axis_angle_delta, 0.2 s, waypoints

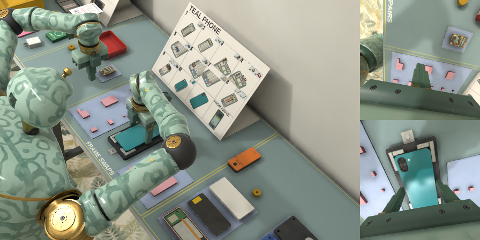R 529 6 33, -1 0 -100, -1 -100 0, 79. L 495 253 103, 0 0 -100, 100 0 0, 0. Base. Camera -48 -757 1145, 48 48 -74, 78 -62 10

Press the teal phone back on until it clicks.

right position: 0.0 0.0 0.6; rotation: 0.26 -0.97 0.00 0.7; gripper: 3.9
base: 0.0 0.0 0.0
